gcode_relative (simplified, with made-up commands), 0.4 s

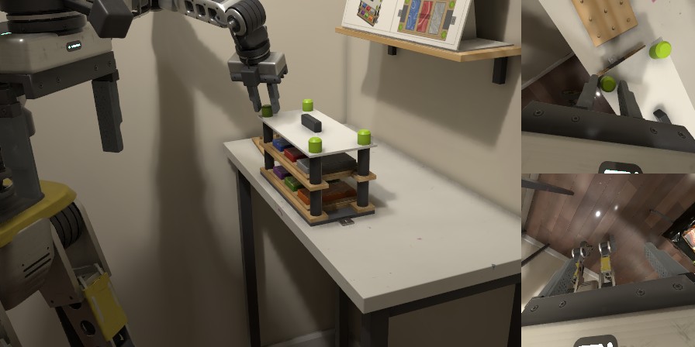R 348 -205 295, 0 0 -100, 0 -100 0, 110. L 271 486 162, 2 34 -94, 100 -8 0, 33. Base. Camera 701 -591 465, -36 86 -37, 93 37 -5

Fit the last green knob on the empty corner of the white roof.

T2 G91 G1 X0.0 Y0.0 Z12.1 A0.0 B0.0 C0.0 S37.8
